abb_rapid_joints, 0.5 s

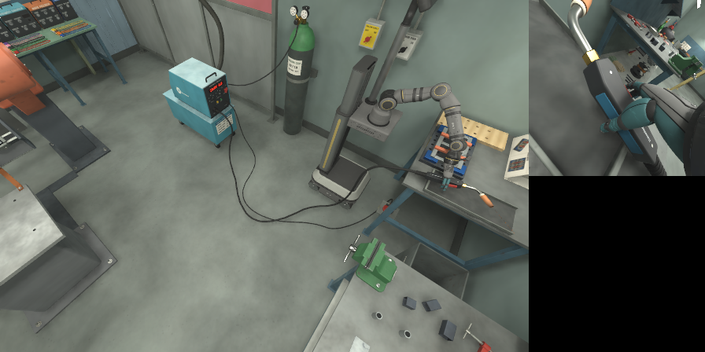R joints -15 55 -47 87 16 29 60, 559 -226 221, 13 8 -99, 19 -98 -5, 70, tips 15 20 108, 21 114 87, 7 91 101. Torso joints 561. Base. Camera 187 -1414 1325, -36 43 -83, 79 62 -2
MoveAbsJ [-15.1,54.8,-46.7,86.9,15.7,28.5,60.2], vmax, fine, tool0;
g_MoveTo 70.2;
Set_thumb [14.7,19.8,107.8];
Set_index [20.8,114.5,87.3];
Set_middle [7.1,90.7,100.9];
Set_torso [560.6];
Set_base [0.0,0.0,0.0];

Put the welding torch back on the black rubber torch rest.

MoveAbsJ [-17.7,45.8,-50.8,91.8,15.4,30.8,55.9], vmax, fine, tool0;
g_MoveTo 80.6;
Set_thumb [11.0,-14.5,101.2];
Set_index [21.8,120.1,81.8];
Set_middle [4.0,89.7,103.9];
